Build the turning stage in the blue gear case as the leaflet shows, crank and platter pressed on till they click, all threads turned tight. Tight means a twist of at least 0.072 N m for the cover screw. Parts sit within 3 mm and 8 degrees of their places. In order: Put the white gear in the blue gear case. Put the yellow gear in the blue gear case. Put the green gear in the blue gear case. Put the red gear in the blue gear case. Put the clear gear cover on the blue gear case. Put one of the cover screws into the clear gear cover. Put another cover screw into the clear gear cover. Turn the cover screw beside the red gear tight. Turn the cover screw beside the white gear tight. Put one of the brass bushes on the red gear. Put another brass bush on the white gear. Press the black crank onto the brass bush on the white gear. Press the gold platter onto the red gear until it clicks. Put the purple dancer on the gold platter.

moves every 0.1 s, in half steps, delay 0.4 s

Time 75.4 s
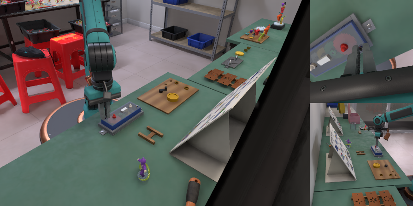C535 R463633413500600500419500441016

R500498502498364500500
R500498502498364500500
R498498502498364500500
R498498502500364500500
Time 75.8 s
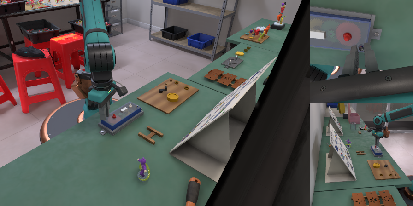C535 R463633413500600500480500402013

R498498502500364500500
R500498502498364500500
R500498502498364500500
R500496502498364500500
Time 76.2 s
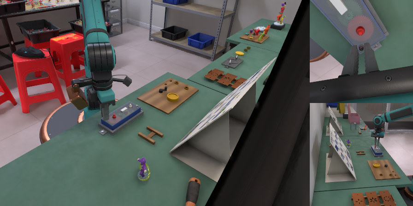C535 R463633413500600500556500417013

R498498502500364500500
R498498502500364500500
R498498502500364500500
R500498502498364500500
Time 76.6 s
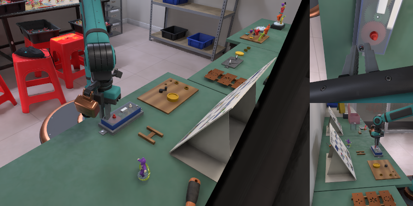C535 R463633413500600500598500482013

R500498502498364500500
R500498502500364500500
R498498502500364500500
R498498502500362500500
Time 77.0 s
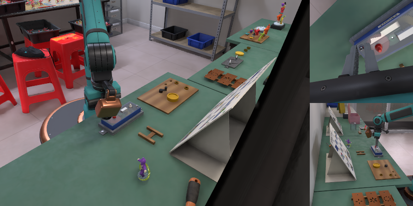C535 R463633413500600500582500558013

R498498502500364500500
R500496502500364500500
R500498500500364500500
R500498500500364500500
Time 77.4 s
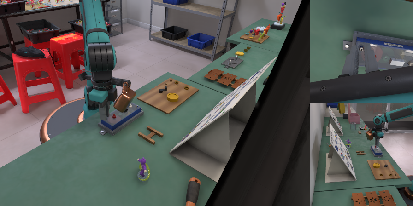C535 R463633413500600500516500599013

R498498502500364500500
R498498502500370502500
R498498502500408502500
R500498502500458500487
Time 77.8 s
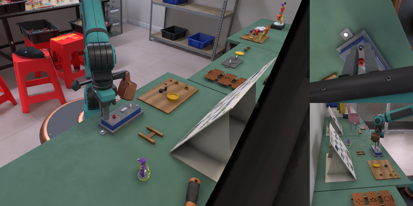C535 R463633413500600499440501580013

R500498502500528500500
R500498502500582500500
R500498502500618500500
R500498502500632500500
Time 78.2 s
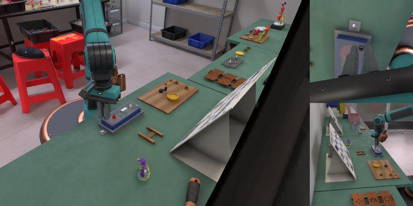C535 R463633413500600500403500525013

R500498502500636498500
R498498502500636498500
R498498502500636498500
R498498502500636500500
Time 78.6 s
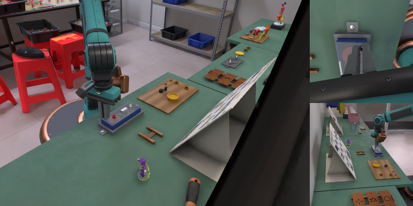C535 R463633413500600500413500549007

R500498502500636500500
R500498502500636500500
R500498502500636500500
R500498502500638500500
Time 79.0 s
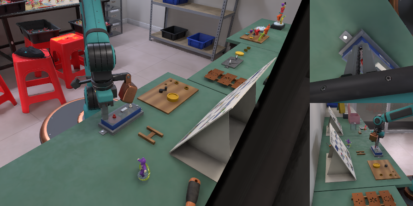C535 R463633413500600500474500596007

R498498502500638500500
R498498502500636500500
R498498502500636500500
R500498502500636500500
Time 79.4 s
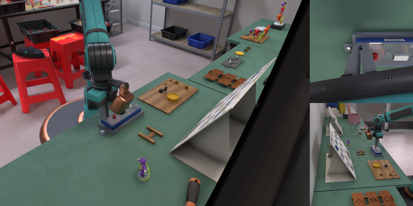C535 R463633413500600500551500586007

R500498502500636500500
R500498502500636500500
R500498502500636500500
R500498502500636500500
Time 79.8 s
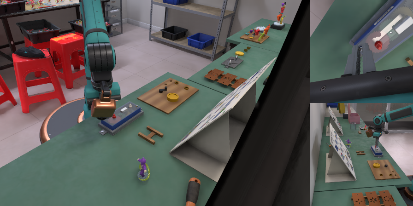C535 R463633413500600500597500524007

R500498502500636500500
R498498502500636500500
R498498502500636500500
R498498502500636500500
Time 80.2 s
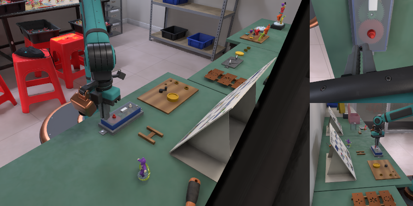C535 R463633413500600500585500447007

R500498502500636500500
R500498502500636500500
R500498502500636500500
R498498502500630500500
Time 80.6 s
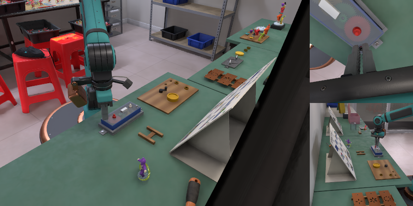C535 R463633413500600500521500402007

R498498502500592500500
R498498500500550500500
hold
hold
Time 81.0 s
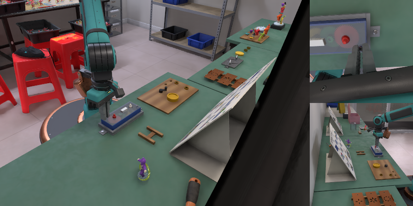C535 R463633413500600500445500417007

R500498502
hold
R500498502500476500510
R500498502500434500506
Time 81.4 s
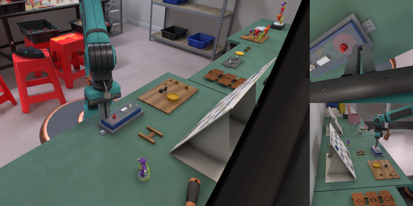C535 R463633413500600500416500445007

R500498502500394500500
R498498502500372500500
R498498502500366500500
R498498502498364500500
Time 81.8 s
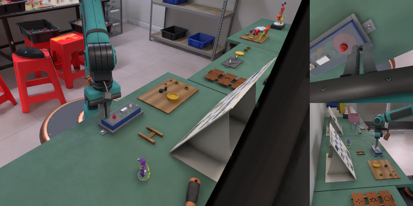C535 R463633413500600500420500440017

R500498502498364500500
R500498502498364500500
R500498502500364500500
R500498502500364500500
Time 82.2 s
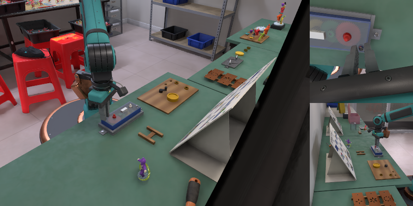C535 R463633413500600500480500402013

R498498502500364500500
R498496502498364500500
R498496502498364500500
R500498502498364500500
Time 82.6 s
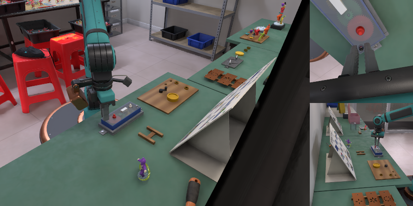C535 R463633413500600500556500417013

R500498502500364500500
R500498502500364500500
R498498502500364500500
R498498502498364500500
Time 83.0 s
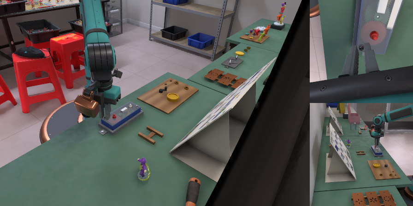C535 R463633413500600500598500482013

R498498502500364500500
R500498502500364500500
R500498502500364500500
R500498502500364500500
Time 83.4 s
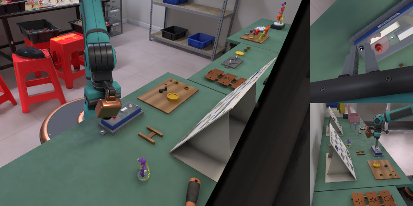C535 R463633413500600500587500550013

R498498502500364500500
R498498502500364500500
R498498502500362500500
R500498502500362500500
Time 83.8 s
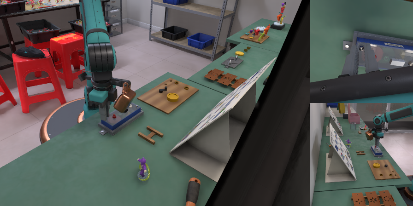C535 R463633413500600500515500599013

R500498502500364500500
R500498502500364500500
R498498502500388500500
R498498502500430500500
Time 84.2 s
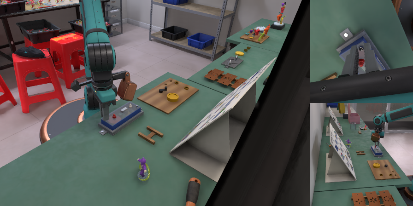C535 R463633413500600499440501580013

R500498500500494500487
R500498500500558500500
R500498502500604500500
R498498502500628500500
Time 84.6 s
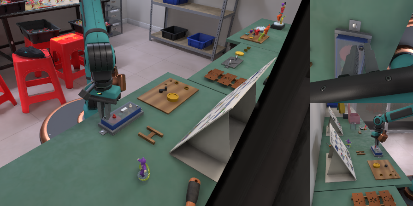C535 R463633413501600500403501525013

R498498502500634500500
R498498502500636500500
R500498502500636500500
R500498502500636500500
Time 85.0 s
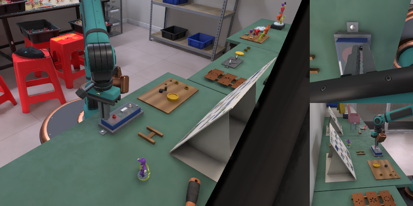C535 R463633413500600500413500549007

R500498502500636498500
R500498502500636498500
R498498502500636498500
R498498502500636500500
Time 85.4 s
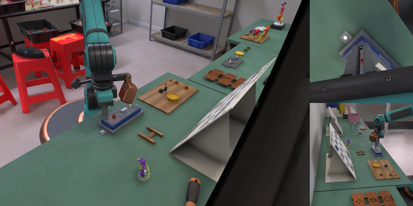C535 R463633413500600500474500597007

R498498502500636500500
R500498502500636500500
R500498502500636500500
R500498502500636500500
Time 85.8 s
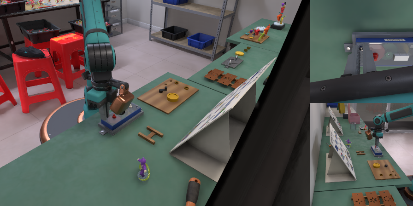C535 R463633413500600500551500586007

R500498502500636500500
R500498502500636500500
R500498502500636500500
R500498502500636500500
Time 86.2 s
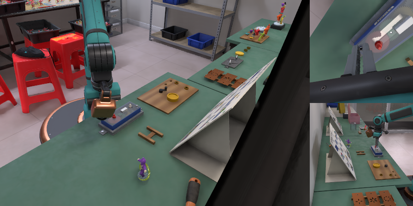C535 R463633413500600500594500533007

R500498502500636500500
R500498502500638498500
R498498502500638498500
R498498502500636498500
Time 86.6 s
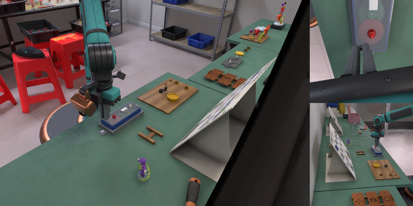C535 R463633413500600500585500447007

R498498502500636500500
R500498502500636500500
R500498502500636500500
R500498502500636500500
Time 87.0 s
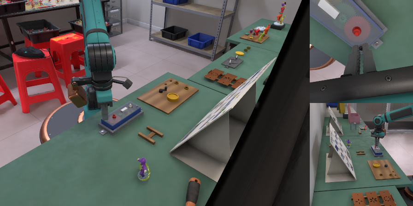C535 R463633413500600500521500402007

R500498502500612500500
R500498500500570500500
hold
R498498502
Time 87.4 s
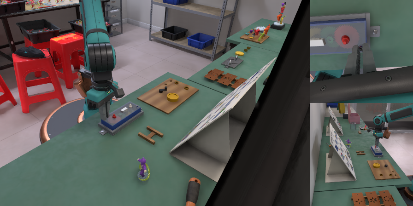C535 R463633413500600500445500417007

R498498502
hold
R500498502500500500510
R500498502500472500505
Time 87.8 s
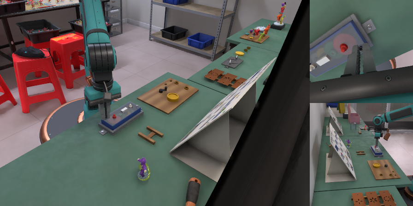C535 R463633413500600500417500445007

R500498502500430500500
R498498502500392500500
R498498502500372500500
R498498502500366500500
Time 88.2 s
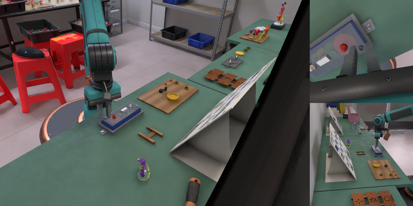C535 R463633413500600500417500445017

R500498502500364500500
R500498502500364500500
R500498502498364500500
R500498502498364500500
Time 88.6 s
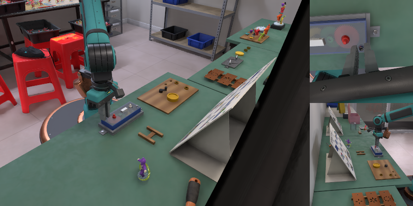C535 R463633413500600500462500407012

R498496502498364500500
R498496502500364500500
R498498502500364500500
R500498502500362500500
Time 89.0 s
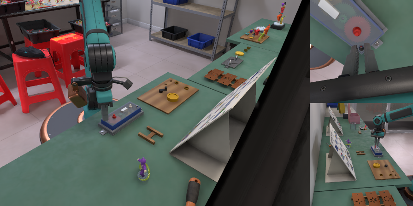C535 R463633413500600500531500405012

R500498502498362500500
R500498502498364500500
R498498502500364500500
R498498502500364500500
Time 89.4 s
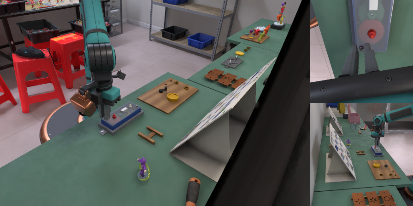C535 R463633413500600500594500465012

R498498502500364500500
R500498502500364500500
R500498502500364500500
R500498502500364500500
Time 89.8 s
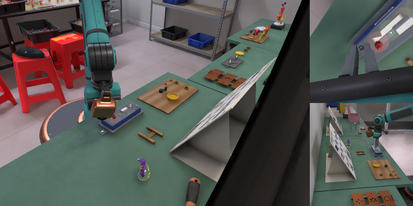C535 R463633413500600500590500543012

R498498502500364500500
R498498502500364500500
R498498502500364500500
R500498500500364500500
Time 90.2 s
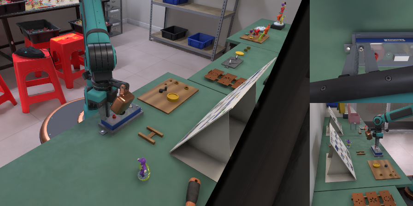C535 R463633413500600500542500591012

R500498502500364500500
R500498502500364500500
R498498502500364500500
R498498502500392500500
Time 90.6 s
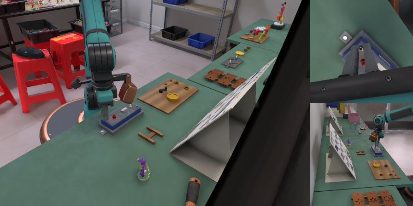C535 R463633413500600499455500589012

R500498500500434500488
R500498502500500500500
R500498502500566500500
R498498502500612500500
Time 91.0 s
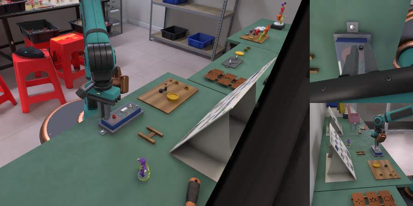C535 R463633413501600500405501531012

R498498502502634500500
R498498502502640500500
R500498502500640500500
R500498502500640500500
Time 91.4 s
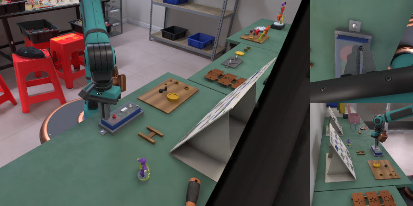C535 R463633413501600500406501534007

R500498502500640500500
R500498502500640500500
R498498502500642500500
R498498502498642500500
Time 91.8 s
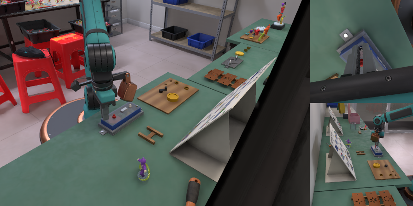C535 R463633413500600500460500592007

R498498502498642500500
R500498502500640500500
R500498502500640500500
R500498502500640500500
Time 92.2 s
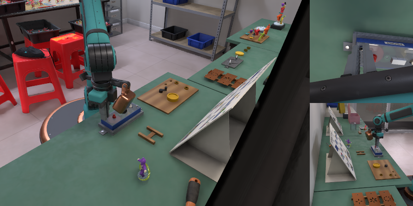C535 R463633413500600500540500591007

R500498502500640500500
R500498502500640500500
R500498502500642500500
R500498502500642500500
